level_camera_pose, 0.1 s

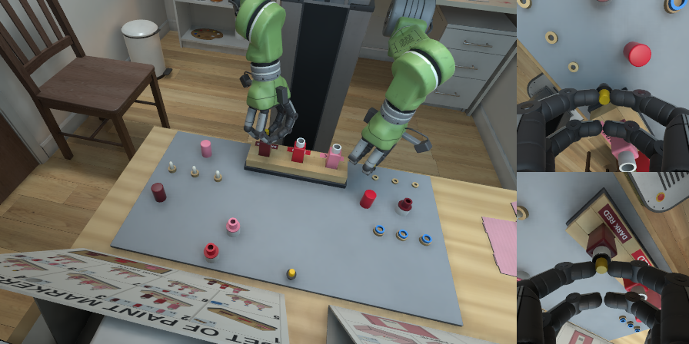R 55 474 518, 16 97 -19, 76 0 65, 10, tips 19 -13 130, 18 12 130, -18 9 129, -18 -9 129. L 275 505 475, -6 100 5, -71 0 -71, 8, tips 19 13 130, 18 -11 130, -18 -8 129, -18 8 129. Base. Camera 1326, 3 76 65, 100 -4 0
R514618379516597481576500565010t500500500i500500500m500500500r500500500 L569626369494600505429500429008t500500500i500500500m500500500r500500500 B500500500

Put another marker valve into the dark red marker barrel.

R514619379516597481576500565014t500497500i500503500m500502500r500498500 L562619370493600502468500405000t500499499i500503499
